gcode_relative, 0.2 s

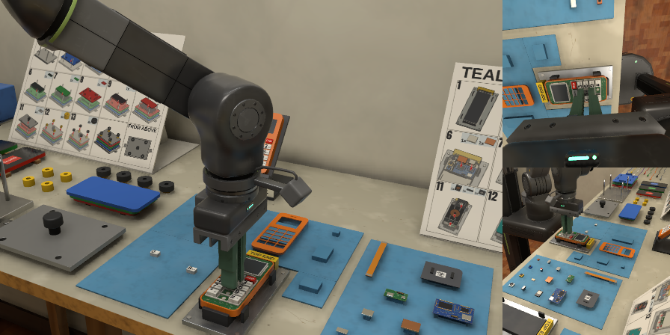R 363 -282 49, 0 0 -100, -100 4 0, 8. Camera -156 -531 454, 84 36 -40, 40 -92 1

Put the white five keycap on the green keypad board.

G91 G1 X0.3 Y0.0 Z-2.1 A0.0 B0.0 C0.0 S6.0
